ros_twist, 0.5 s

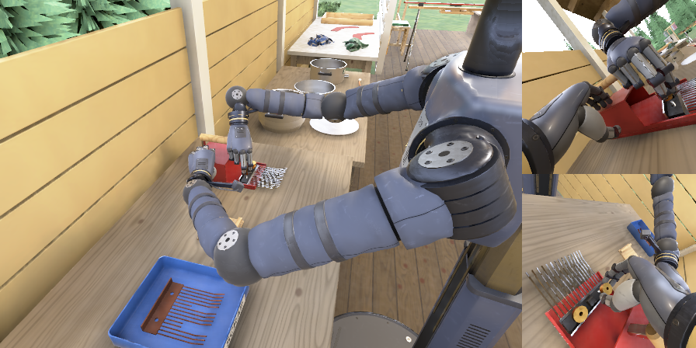R 561 -125 55, -2 2 -100, -51 86 2, 19, tips 15 29 124, 24 62 125, 6 63 125, -10 43 56, -22 42 51. L 656 -70 67, 35 -63 -69, -32 61 -72, 48, tips 15 -15 124, 21 -78 125, 4 -78 125, -13 -79 122, -28 -81 110. Base. Camera 157 630 628, 35 -74 -57, -91 -42 0

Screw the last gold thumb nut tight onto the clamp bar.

right_twist: {linear: {x: -0.001, y: 0.001, z: -0.003}, angular: {x: 0.00, y: -0.01, z: 0.00}}
right_gripper: {position: 0.004}
right_thumb: {thumb_x: 0.000, thumb_y: 0.000, thumb_z: 0.000}
right_index: {index_x: 0.000, index_y: 0.000, index_z: 0.000}
right_middle: {middle_x: 0.000, middle_y: 0.000, middle_z: 0.000}
right_ring: {ring_x: 0.000, ring_y: 0.000, ring_z: 0.000}
right_little: {little_x: 0.000, little_y: 0.000, little_z: 0.000}
left_twist: {linear: {x: 0.000, y: 0.000, z: 0.000}, angular: {x: 0.00, y: 0.00, z: 0.00}}
left_gripper: {position: 0.033}
left_thumb: {thumb_x: 0.000, thumb_y: 0.000, thumb_z: 0.000}
left_index: {index_x: 0.000, index_y: 0.000, index_z: 0.000}
left_middle: {middle_x: 0.000, middle_y: 0.000, middle_z: 0.000}
left_ring: {ring_x: 0.000, ring_y: 0.000, ring_z: 0.000}
left_little: {little_x: 0.000, little_y: 0.000, little_z: 0.000}
cmd_vel: {linear: {x: 0.000, y: 0.000}, angular: {z: 0.000}}
